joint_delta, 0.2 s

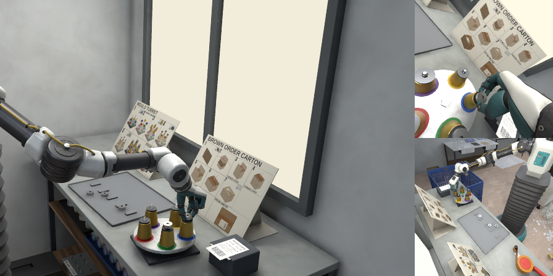R joints 8 60 65 72 -50 -22, 411 -658 132, -1 0 -100, 100 -9 -1, 20, tips 15 30 123, 24 66 125, 6 65 124, -10 40 63, -21 39 57. Torso joints 438. Base. Camera -703 -1317 827, 83 45 -31, 50 -87 7

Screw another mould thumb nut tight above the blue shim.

R492500510482508536485t504532487i497481494m500484494r500500498l500501498 B500500500
